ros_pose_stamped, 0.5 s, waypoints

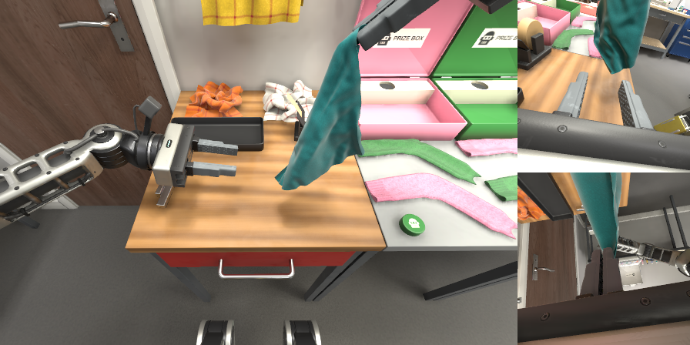R 385 -118 1146, 0 71 -71, -100 -5 -5, 2. L 394 53 927, 0 -98 -17, -100 0 1, 40. Base. Head 0 52. Camera 115 0 1247, 62 0 -79, 0 -100 0
right_pose: {position: {x: 0.3847, y: -0.1178, z: 1.1463}, orientation: {x: -0.677, y: 0.629, z: 0.260, w: 0.280}}
right_gripper: {position: 0.0017}
left_pose: {position: {x: 0.3944, y: 0.0526, z: 0.9274}, orientation: {x: 0.544, y: -0.539, z: 0.454, w: 0.456}}
left_gripper: {position: 0.0402}
base: {forward: 0.0000, left: 0.0000, turn_left: 0.000}
head: {pan: 0.000, tilt: 0.908}

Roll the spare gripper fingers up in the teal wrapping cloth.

right_pose: {position: {x: 0.3846, y: -0.1178, z: 1.1464}, orientation: {x: -0.752, y: 0.536, z: 0.222, w: 0.312}}
right_gripper: {position: 0.0000}
